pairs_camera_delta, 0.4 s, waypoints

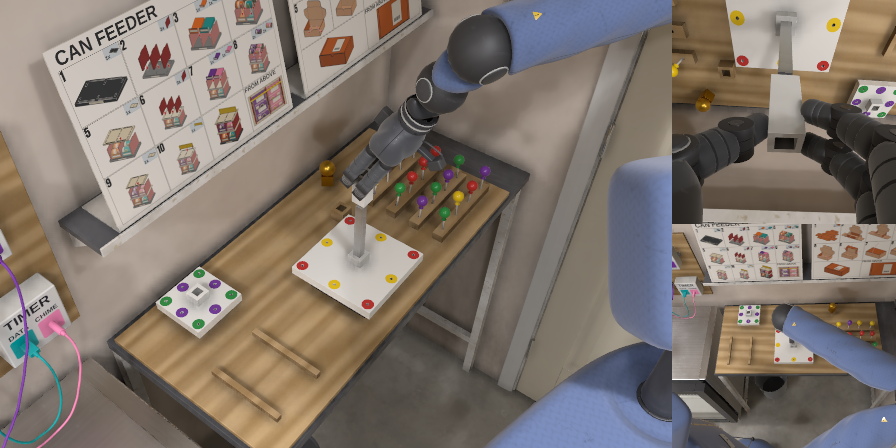R 53 -84 1192, -38 43 81, -60 55 -58, 22, tips 0 -22 175, 15 23 177, -15 22 177. Base. Camera 1091, 1 -70 -71

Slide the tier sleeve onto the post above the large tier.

position x=+0 y=+7 z=+7 rotation rx=-1.3 ry=-1.3 rz=-0.7 grip=-15 thumb thumb_x=+0 thumb_y=+24 thumb_z=-11 index index_x=+0 index_y=-22 index_z=-9 middle middle_x=+0 middle_y=-21 middle_z=-8 | base forward=+0 left=+0 turn_left=+0.0
